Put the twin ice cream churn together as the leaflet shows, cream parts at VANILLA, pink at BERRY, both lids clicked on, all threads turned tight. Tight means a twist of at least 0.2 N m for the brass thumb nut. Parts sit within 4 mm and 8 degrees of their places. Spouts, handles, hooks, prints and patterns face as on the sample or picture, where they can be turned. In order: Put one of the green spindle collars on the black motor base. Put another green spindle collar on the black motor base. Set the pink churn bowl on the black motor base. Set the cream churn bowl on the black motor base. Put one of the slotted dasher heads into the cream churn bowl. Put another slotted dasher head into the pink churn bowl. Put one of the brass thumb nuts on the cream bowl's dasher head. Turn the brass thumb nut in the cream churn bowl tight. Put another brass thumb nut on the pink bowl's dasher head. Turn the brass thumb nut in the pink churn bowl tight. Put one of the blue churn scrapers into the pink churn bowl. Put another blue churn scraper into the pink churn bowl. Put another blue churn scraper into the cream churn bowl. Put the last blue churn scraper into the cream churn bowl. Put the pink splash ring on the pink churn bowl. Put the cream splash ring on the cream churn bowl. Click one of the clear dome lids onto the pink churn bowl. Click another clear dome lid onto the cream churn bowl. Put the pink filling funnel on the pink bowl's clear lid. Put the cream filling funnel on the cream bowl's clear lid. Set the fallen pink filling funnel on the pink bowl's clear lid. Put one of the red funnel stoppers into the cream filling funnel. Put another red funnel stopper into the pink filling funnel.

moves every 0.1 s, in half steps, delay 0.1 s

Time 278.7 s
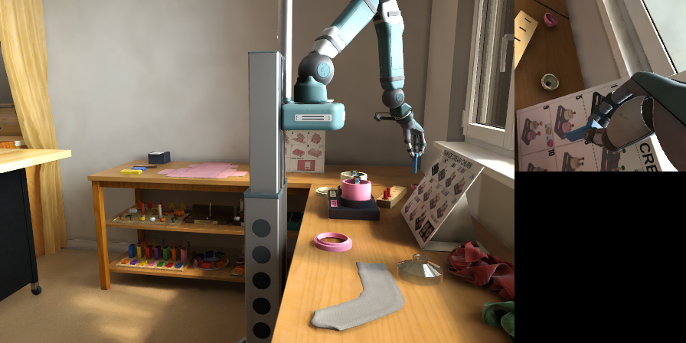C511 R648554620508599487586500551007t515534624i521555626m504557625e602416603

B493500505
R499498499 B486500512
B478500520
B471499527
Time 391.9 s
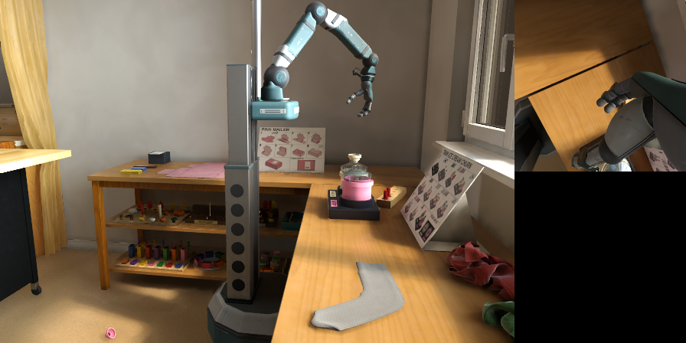C511 R619516753432571479568571519074t515502625i521591626m504591625e567409730

R433496569501464501500
R433496566501464501500
R432496563501464501500
R432496560501464501500
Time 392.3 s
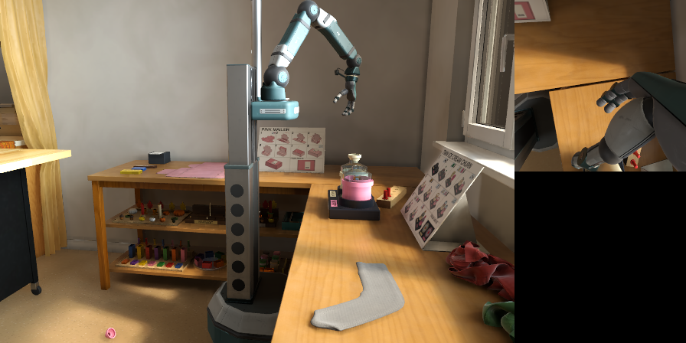C511 R604515768440570462560571538074t515502625i521591626m504591625e559406736

R431496556501464501500
R431496553501464501500
R432494552501466501500
R432496549501464501500
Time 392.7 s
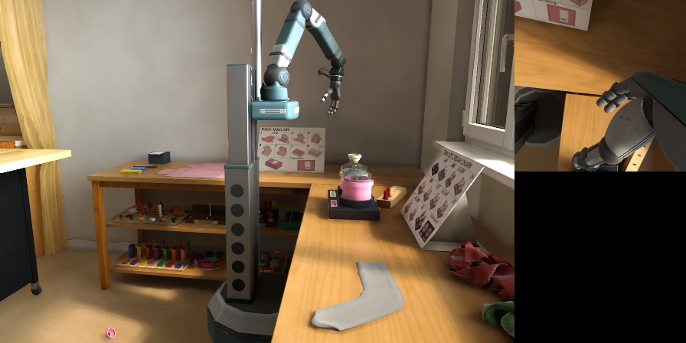C511 R588515780452570448547571553074t515502625i521591626m504591625e551404740

R432496546501464501500
R432496546501464501500
R431496543501464501500
R431496540501464501500
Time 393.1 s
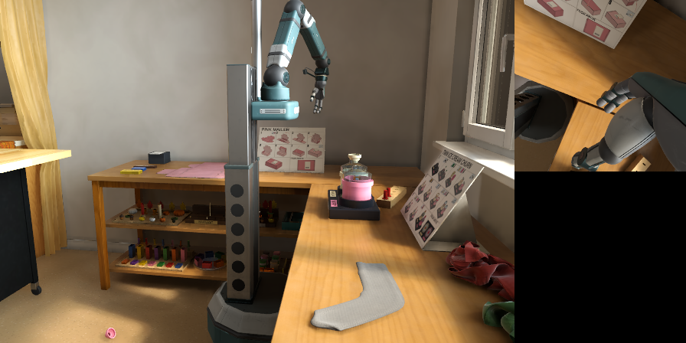C511 R573514789467571437530571564074t515502625i521591626m504591625e544403744

R430496539501464501500
R428496538501466501500
R430496536501464501500
R428496535501464501500
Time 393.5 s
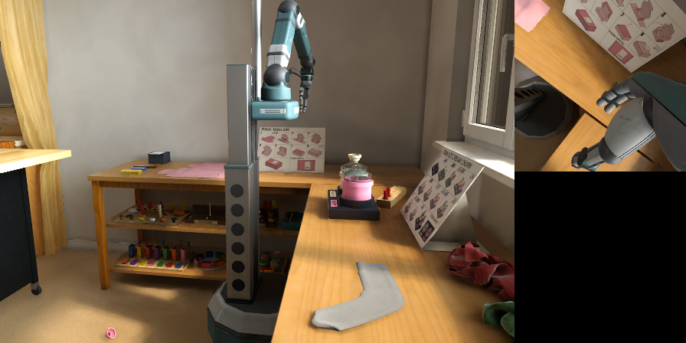C511 R558513798485571431511570570074t515502625i521591626m504591625e538403747

R428496532500464503500
R428496529499466501500
R432498528499468501500
R445498523501472501500
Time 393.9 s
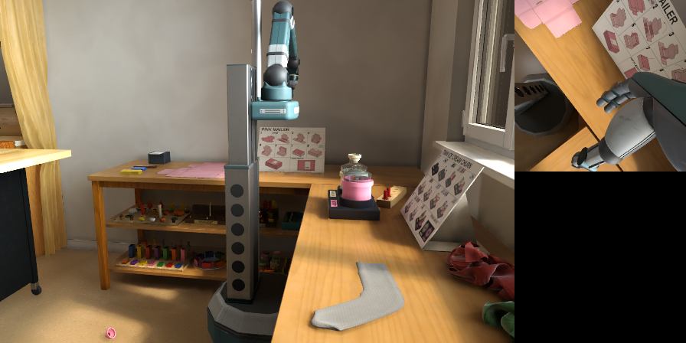C511 R542512804503571429491571570074t515502625i521591626m504591625e532404750

R460498515501480501500
R481498507500490500500
hold
hold
